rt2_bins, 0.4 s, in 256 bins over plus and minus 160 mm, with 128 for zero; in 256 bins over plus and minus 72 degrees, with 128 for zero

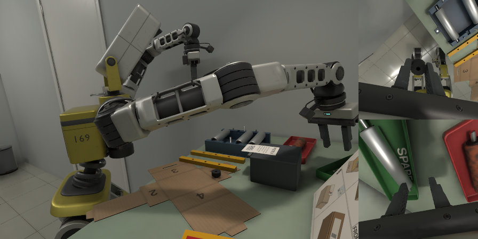R 645 -326 66, 25 -2 -97, -25 97 -8, 40. L 381 111 270, 0 0 -100, -24 -97 0, 26. Base. Camera 80 -738 301, 24 95 -21, 96 -26 -9

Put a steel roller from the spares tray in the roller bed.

0 130 102 126 127 124 120 162 128 128 128 128 128 128 203 128 128 128
